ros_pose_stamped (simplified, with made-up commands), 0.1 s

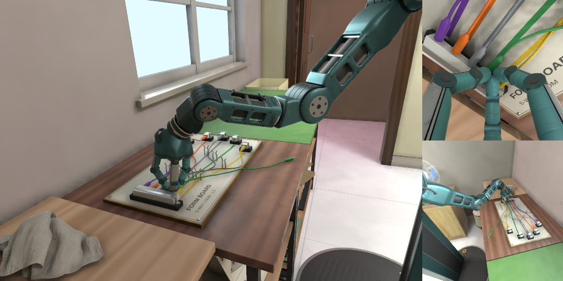R 462 460 47, 12 11 -99, -93 -34 -15, 0, tips 0 -12 151, 8 5 152, -3 1 147. Base. Camera 12 852 400, 58 -73 -37, -80 -60 -7
pose: {position: {x: 0.4618, y: 0.4605, z: 0.0470}, orientation: {x: -0.817, y: 0.570, z: -0.016, w: 0.080}}
gripper: {position: 0.0000}
thumb: {thumb_x: 0.0000, thumb_y: -0.0117, thumb_z: 0.1505}
index: {index_x: 0.0084, index_y: 0.0048, index_z: 0.1516}
middle: {middle_x: -0.0025, middle_y: 0.0014, middle_z: 0.1474}
base: {forward: 0.0000, left: 0.0000, turn_left: 0.000}

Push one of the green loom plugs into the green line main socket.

pose: {position: {x: 0.4618, y: 0.4606, z: 0.0509}, orientation: {x: -0.818, y: 0.570, z: -0.014, w: 0.081}}
thumb: {thumb_x: 0.0000, thumb_y: -0.0132, thumb_z: 0.1510}
index: {index_x: 0.0079, index_y: 0.0048, index_z: 0.1505}
middle: {middle_x: -0.0085, middle_y: 0.0050, middle_z: 0.1504}
base: {forward: 0.0000, left: 0.0000, turn_left: -0.001}
